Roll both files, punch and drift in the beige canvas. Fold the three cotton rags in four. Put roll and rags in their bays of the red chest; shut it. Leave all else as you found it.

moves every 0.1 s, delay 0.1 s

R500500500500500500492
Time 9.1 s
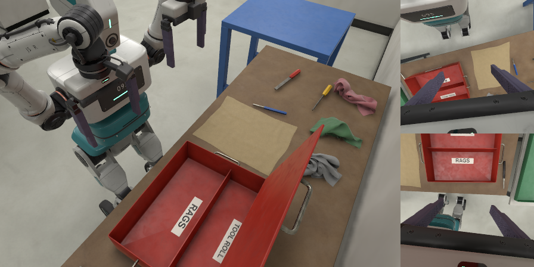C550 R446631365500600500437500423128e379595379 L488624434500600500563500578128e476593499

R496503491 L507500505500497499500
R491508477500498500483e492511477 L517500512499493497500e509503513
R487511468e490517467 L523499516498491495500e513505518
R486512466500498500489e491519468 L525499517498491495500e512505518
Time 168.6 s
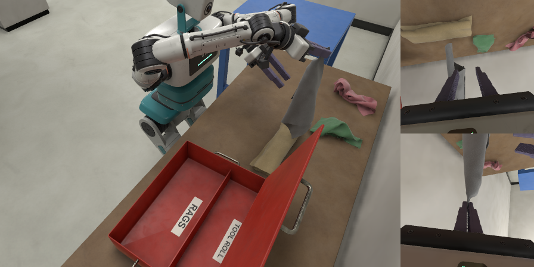C550 R597621434587542525472500596003e465609410 L581669457568556453557499582046e591641541

R497500522500496500500 L503504542509503512504e502494551
R497500523500496500500 L504504541509503512500e501504545
R497500523500496500500 L505505539508503511500e501511541
R497500525500496501500 L508506540508502510500e499513539
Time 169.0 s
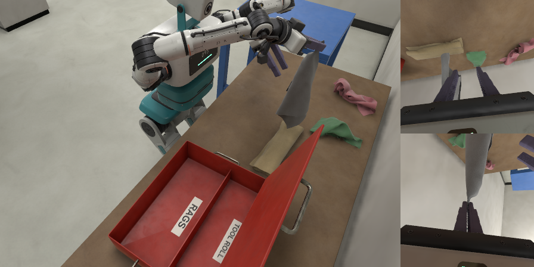C550 R595621445585542531465500594003e465608411 L582671478553574459562500579050e592639563

R497501529500497501500 L511508541508500509505e497513539
R496502534500497501500 L514510544507499508500
R495502539500497500500 L515512547507500508503
R495503542500497500500 L516515548508500508500
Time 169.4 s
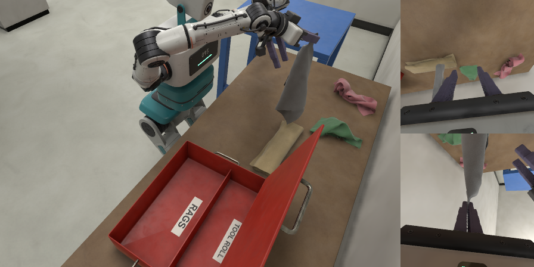C550 R594622458583543536460500592003e466605415 L587674497541585466563501578055e591645582

R495504543500497501500 L518516548508499508503
R495504543500497501500 L518517548507499508500
R495505543500497500500 L517517547507500508503
R495506542499497500500 L516517543507500508500
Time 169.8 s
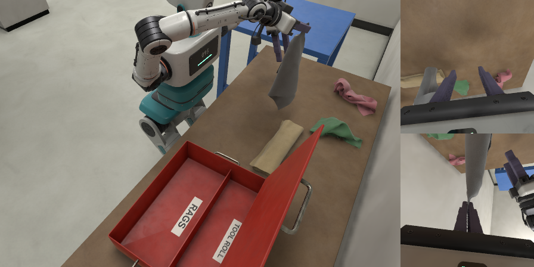C550 R592623476581544539456500590003e467599423 L594681518529593476563500577061e584654600

R496506537499497501500 L515516539508499508503
R496507532500497501500 L512514534508499508500
R496507527500496501500 L510512529507500508503
R497507520500496500500 L507509521507500508500
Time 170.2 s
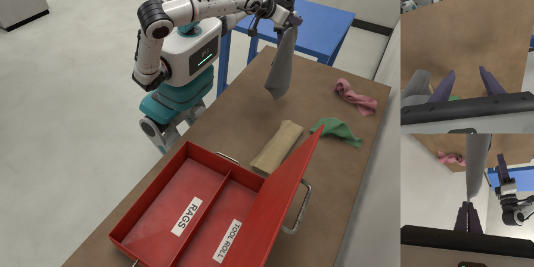C550 R590626493579545542453500588003e468595434 L600688536517598486563500578067e577659610

R499508512500497500500 L504505513507500507500
R498509504 L501502505505500504500
R497510498
R496513494
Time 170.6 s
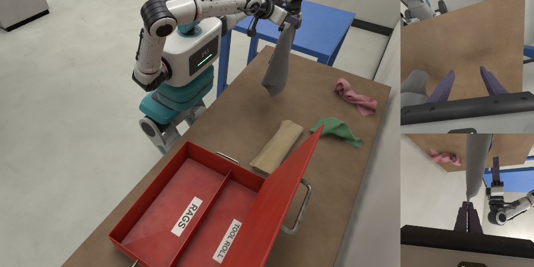C550 R589629499577545545449500586003e470595435 L602691542507600494564500577070e578660609

R496516491 L500500500
R495517488
R494519486
R494520486
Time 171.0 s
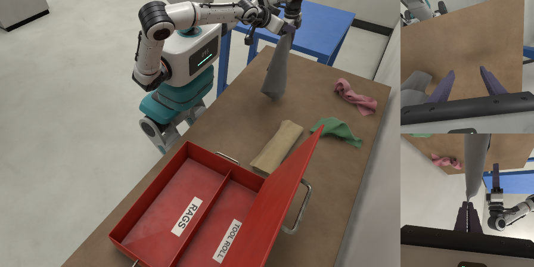C550 R587636496577545545449500586003e469596432 L602691542507600495563500577070e578660609

R493521486500500501500
R493521484
R493522482
R492525480
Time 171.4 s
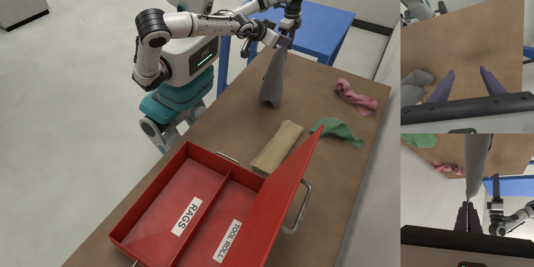C550 R584645489577546545449500586003e467598426 L602691542507600495563500577070e578660609

R491527479
R491528476
R491529475
R490530474
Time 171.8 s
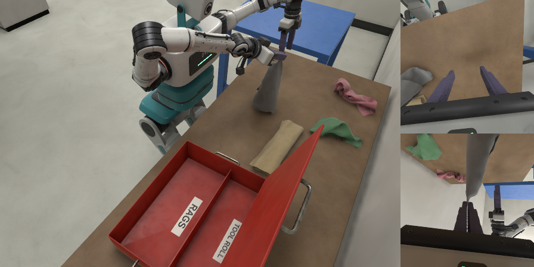C550 R580657480577545545449500586003e464603417 L602691542507600495563500577070e578660609

R489531472
R489530472
R490530472
R490529472
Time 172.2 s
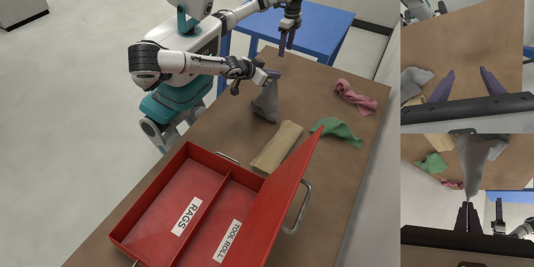C550 R575670467577545545449500586003e461611406 L602691542507600495563500577070e578660609

R490528473
R490528471
R489529470
R488529469
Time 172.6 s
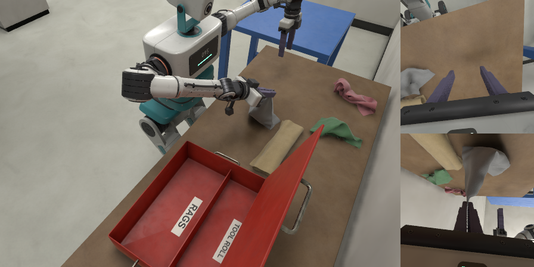C550 R571683455577546545449500586003e456624395 L602691542507600495563500577070e578660609

R488529468
R489528469
R490526471
R491522475
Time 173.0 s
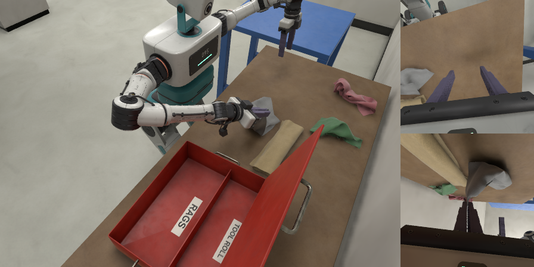C550 R566696441577546545449500586003e447642386 L602691542507600495563500577070e578660609

R493517480
R496509489
R499503497
hold
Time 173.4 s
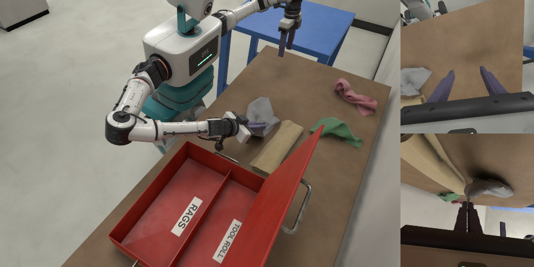C550 R563703432577546545449500586003e441653384 L602691542507600495563500577070e578660609

hold
hold
hold
L494503487500504500497
L488506472501508501500e513494483
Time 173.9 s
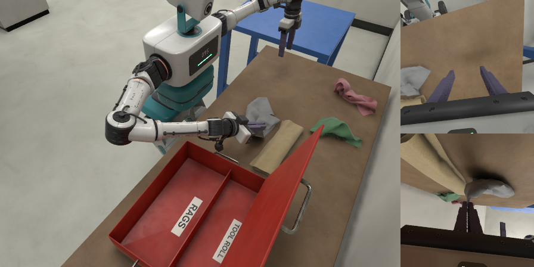C550 R563704432577546545449500586003e441653384 L602691542507600495563500577070e578660609

L485508463502510501500e518492475
L483509459501510501500
L481510456500510501500
L480510453500509501496
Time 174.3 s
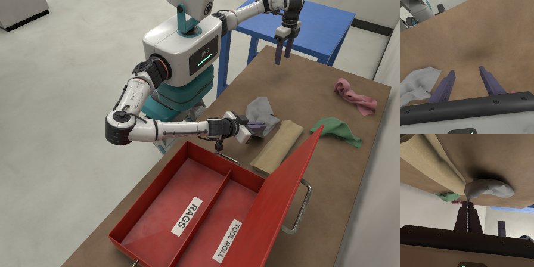C550 R563704432577546545449500586003e441652384 L596694527505600496573499568067e585657598

L479511452501509502500
L479511452501510502500e515494455
L481512454500510501500e511495455
L482511456500510500497
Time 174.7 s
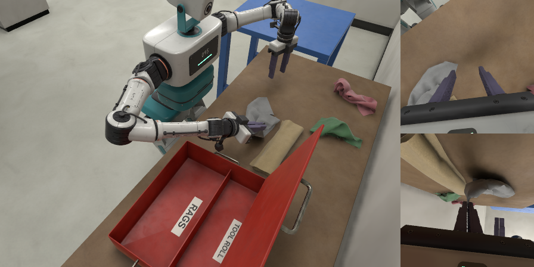C550 R563704432577546545449500586003e441652384 L588699509503600498582499558063e594655578

L484511460500510501500
L485512464500509501500
R500500500 L487513468500507501500
L488514471500506500500
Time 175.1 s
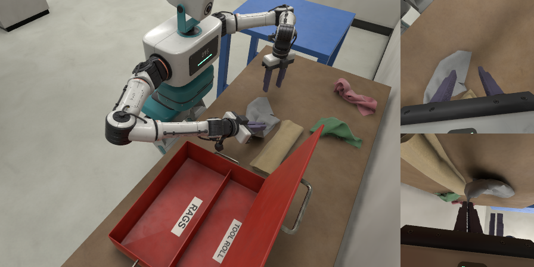C550 R563704432577546545449500586003e441652384 L579704488501600499590499544060e596656559

L490515472500505500500
L491515474500504500497
L491515476500504500500
L491514478500505500496
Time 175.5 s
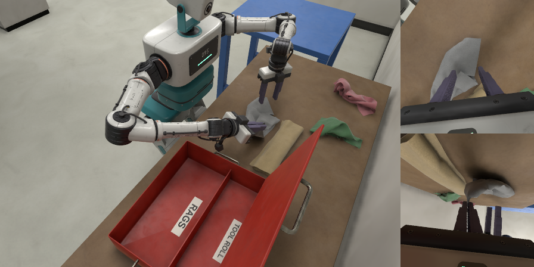C550 R563704432577546545449500586003e441653384 L575711476501600500593499536060e596658546

L493512482500505500500
L495509486500504500500
L498505492
hold
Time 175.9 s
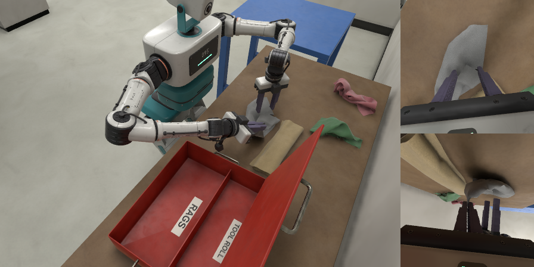C550 R563704432577546545449500586003e441653384 L572716468500600501595499530056e594660537

hold
hold
hold
hold
L500500500499508498500e500496501
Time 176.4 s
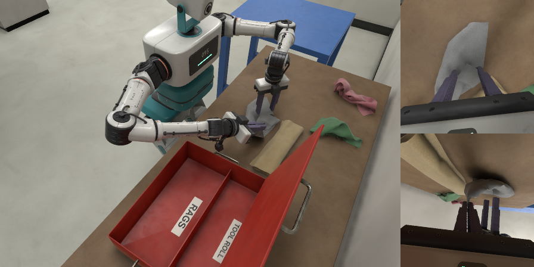C550 R563704432577546545449500586003e441653384 L571717467500600501596499529056e594661537

L500501500499515495497
L501501501500517494500
L501501501500517494500
L501501501499517495500
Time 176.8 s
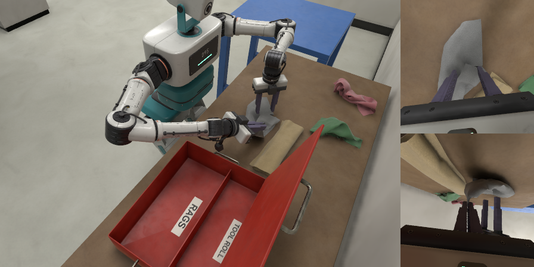C550 R563704432577546545449500586003e441653384 L571717467505600499599495515056e594659537

L501501501499517495497
L500501501500517494500
L500501500499517494500
L500501500499517494500
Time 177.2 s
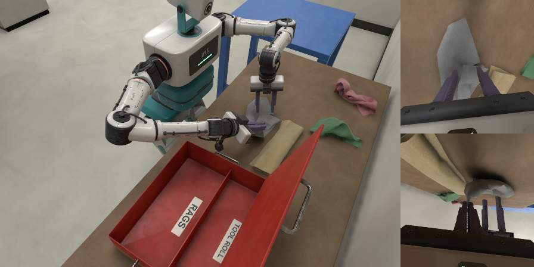C550 R563704432577546545449500586003e441653384 L572717468514599496598485485052e594659538

L501501500500517494500
L501501499500517494500
L501502499499516495497
L501504499499510497497
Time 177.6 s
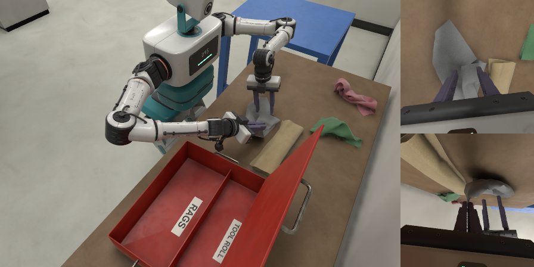C550 R563704432577546545449500586003e441653384 L572718467521597490589476460052e594659539

L501507499500503499497e500501500
L501510499e500500500
L501511499e500504499
L501509499e501506501
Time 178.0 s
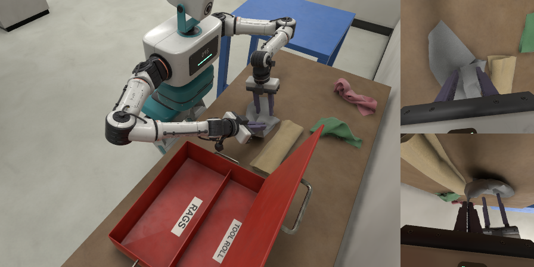C550 R563704432577546545449500586003e441653384 L572721467523597488584474453049e595659540

L501508499e500503500
L501505500e500502500
hold
hold
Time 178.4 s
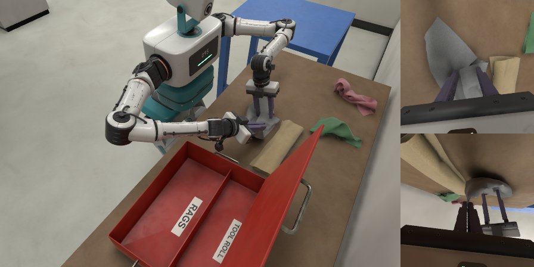C550 R563704432576546545449500586003e441653384 L573724467523597488584474453049e595661540

hold
hold
L501501499500500500495
L502501499500500500489
L501501500
